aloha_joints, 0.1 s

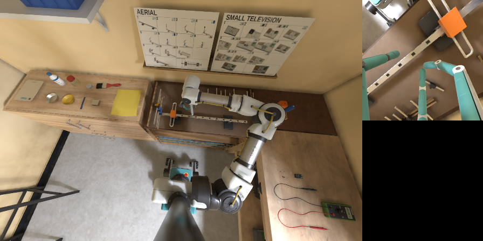R joints 122 25 -103 109 109 -81 59, 566 -9 127, 1 1 -100, 94 35 1, 40, tips 0 -62 199, 7 4 200, -8 4 199. Torso joints 236. Base. Camera 163 2 932, 36 4 -93, 10 -99 0
[2.135, 0.441, -1.797, 1.894, 1.900, -1.413, 1.031, 0.23, 0.000, -0.062, 0.199, 0.007, 0.004, 0.200, -0.008, 0.004, 0.199, 0.236, 0.000, 0.000, 0.000]

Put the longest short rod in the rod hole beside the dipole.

[2.134, 0.584, -1.811, 1.909, 1.861, -1.444, 0.685, 0.23, 0.000, -0.062, 0.199, 0.007, 0.004, 0.200, -0.008, 0.004, 0.199, 0.233, 0.000, 0.000, 0.000]
